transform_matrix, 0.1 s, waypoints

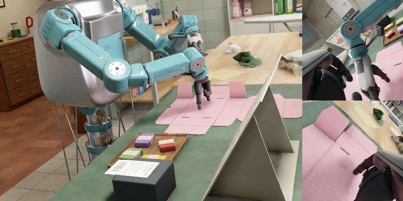R 504 -3 22, 0 0 -100, 9 100 0, 60, tips 15 -5 124, 15 98 125, 6 43 74. L 471 73 160, 18 -29 -94, -50 80 -34, 14, tips 17 -27 106, 17 -67 107, 6 -44 74. Base. Camera 933 -1423 501, -40 87 -29, 92 38 -13
right matrix: -0.996 0.085 0.003 0.504 0.085 0.996 0.000 -0.003 -0.003 0.000 -1.000 0.022; gripper: 0.060; thumb: 0.015 -0.005 0.124; index: 0.015 0.098 0.125; middle: 0.006 0.043 0.074
left matrix: -0.846 -0.502 0.180 0.471 -0.534 0.796 -0.287 0.073 0.001 -0.339 -0.941 0.160; gripper: 0.014; thumb: 0.017 -0.027 0.106; index: 0.017 -0.067 0.107; middle: 0.006 -0.044 0.074
base: 0.000 0.000 0.000

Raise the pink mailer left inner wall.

right matrix: -0.996 0.088 -0.006 0.504 0.088 0.996 -0.001 -0.003 0.006 -0.001 -1.000 0.004; gripper: 0.059; thumb: 0.016 -0.004 0.124; index: 0.016 0.097 0.126; middle: 0.006 0.044 0.073
left matrix: -0.845 -0.503 0.182 0.465 -0.535 0.790 -0.299 0.113 0.007 -0.350 -0.937 0.140; thumb: 0.017 -0.026 0.106; index: 0.017 -0.068 0.107
